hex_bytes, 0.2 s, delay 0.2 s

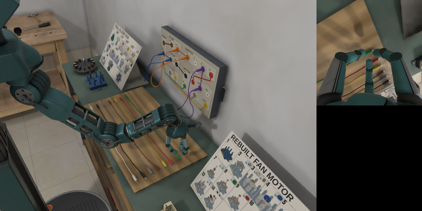R 113 858 733, 15 97 -20, -45 -11 -89, 23, tips 0 -20 153, 17 10 152, -17 10 152. Base. Camera 1766, 1 63 77, 100 -2 0

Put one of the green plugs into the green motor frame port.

7DB7FA80486472F834D80800800800800800800800800800800800800
